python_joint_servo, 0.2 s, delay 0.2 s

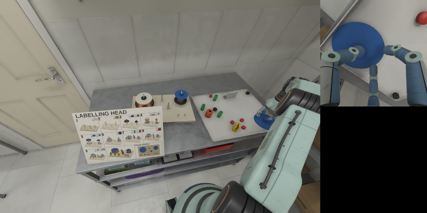R joints 56 67 45 4 66 -75, 379 -576 901, 0 0 -100, 95 30 0, 43, tips 0 -30 146, 25 15 147, -26 15 146. Torso joints 316. Base. Head -12 50. Camera 44 193 1565, 63 -14 -76, -21 -98 0
arm.servo_j([0.979, 1.169, 0.778, 0.073, 1.153, -1.313])
arm.gripper.move(0.043)
arm.move_thumb(0.000, -0.030, 0.146)
arm.move_index(0.025, 0.015, 0.147)
arm.move_middle(-0.026, 0.015, 0.146)
torso.move(0.316)
base.move(0.000, 0.000, 0.000)
head.move(-0.212, 0.865)

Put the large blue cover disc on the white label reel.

arm.servo_j([1.024, 1.278, 0.572, 0.065, 1.247, -1.291])
arm.gripper.move(0.044)
